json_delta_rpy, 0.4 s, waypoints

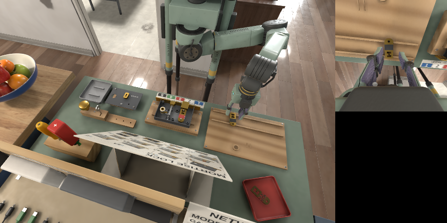R 483 258 70, 0 0 -100, 10 -100 1, 40. Base. Camera 931 109 687, -51 -17 -84, -28 96 -2

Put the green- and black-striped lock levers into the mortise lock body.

{"arm": {"position": {"x": -1.0, "y": 6.6, "z": -12.6}, "rotation": {"roll": 0.4, "pitch": 0.1, "yaw": 0.0}}, "base": {"forward": -0.1, "left": 0.1, "turn_left": 0.0}}
